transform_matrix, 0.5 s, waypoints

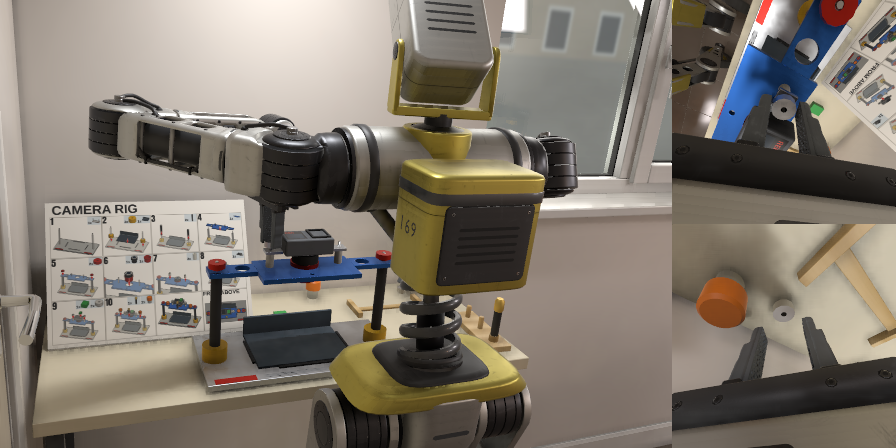R 594 -282 49, 20 28 -94, -82 57 0, 40. L 336 162 263, -1 -1 -100, 96 28 -1, 28. Base. Camera -772 477 668, 88 -36 -30, -35 -93 8
right matrix: -0.536 -0.821 0.196 0.594 -0.772 0.571 0.280 -0.282 -0.342 -0.001 -0.940 0.049; gripper: 0.040
left matrix: -0.282 0.959 -0.005 0.336 0.959 0.282 -0.009 0.162 -0.008 -0.008 -1.000 0.263; gripper: 0.028
base: 0.000 0.000 0.000

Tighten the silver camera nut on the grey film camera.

right matrix: -0.536 -0.821 0.196 0.594 -0.772 0.571 0.279 -0.283 -0.341 -0.002 -0.940 0.049
left matrix: -0.176 0.984 -0.006 0.336 0.984 0.176 -0.010 0.161 -0.009 -0.008 -1.000 0.263; gripper: 0.021
